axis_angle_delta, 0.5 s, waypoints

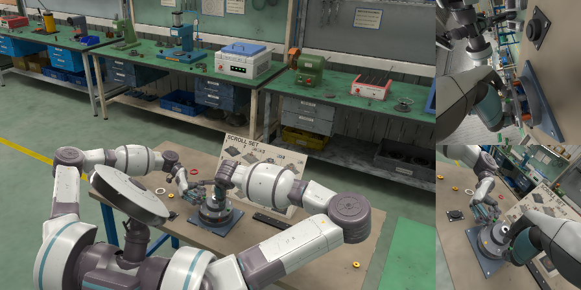R 625 -123 140, 0 0 -100, 95 31 0, 17, tips 22 39 153, 33 76 155, 9 77 155. L 699 -28 87, 11 -91 -41, 99 15 -7, 10, tips 24 -36 133, 26 -79 135, 9 -54 90. Base. Camera -526 -457 1104, 83 25 -50, 29 -96 0

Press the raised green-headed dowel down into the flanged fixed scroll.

right position: 0.4 0.5 0.4; thumb: 0.0 -0.1 0.1
left position: 2.7 7.6 2.1; rotation: 0.30 0.13 0.95 28.2; gripper: 1.0; thumb: 0.0 0.0 0.0; index: -0.1 -0.2 0.1; middle: 0.0 0.0 0.3
base: 0.0 0.0 0.0
